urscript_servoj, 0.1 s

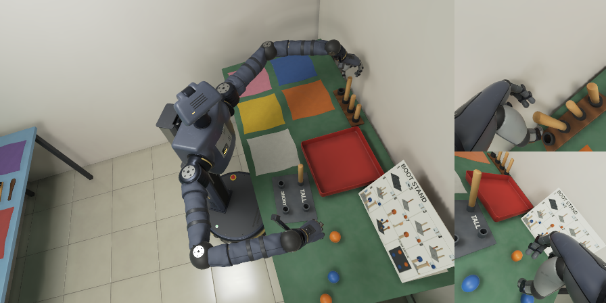R joints 101 64 -97 92 113 -60 -31, 562 -296 253, 0 0 -100, 58 81 0, 45, tips 15 17 124, 24 77 125, 6 77 125, -10 40 66, -21 39 60. L joints 97 70 -94 68 -102 58 -157, 613 582 234, 0 0 -100, -93 -36 0, 44, tips 15 -17 124, 24 -77 125, 6 -76 125, -10 -40 66, -21 -39 60. Torso joints 700. Base. Camera 599 -632 1489, -33 43 -84, 93 31 -21
servoj([1.7669, 1.1227, -1.6897, 1.6015, 1.9769, -1.0553, -0.5489]) # right
rq_move(135) # right
set_thumb([0.015, 0.017, 0.124]) # right
set_index([0.024, 0.077, 0.125]) # right
set_middle([0.006, 0.077, 0.125]) # right
set_ring([-0.010, 0.040, 0.066]) # right
set_little([-0.021, 0.039, 0.060]) # right
servoj([1.6882, 1.2202, -1.6445, 1.1895, -1.7862, 1.0164, -2.7424]) # left
rq_move(138) # left
set_thumb([0.015, -0.017, 0.124]) # left
set_index([0.024, -0.077, 0.125]) # left
set_middle([0.006, -0.076, 0.125]) # left
set_ring([-0.010, -0.040, 0.066]) # left
set_little([-0.021, -0.039, 0.060]) # left
set_torso([0.700])
set_base([0.000, 0.000, 0.0000])

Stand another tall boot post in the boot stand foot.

rq_move(136) # right
set_little([-0.021, 0.039, 0.059]) # right
servoj([1.6478, 1.2255, -1.6521, 1.1948, -1.7902, 0.9689, -2.7280]) # left
set_thumb([0.015, -0.018, 0.124]) # left
set_index([0.024, -0.076, 0.126]) # left
set_ring([-0.011, -0.040, 0.066]) # left
set_base([0.000, 0.000, -0.0004])
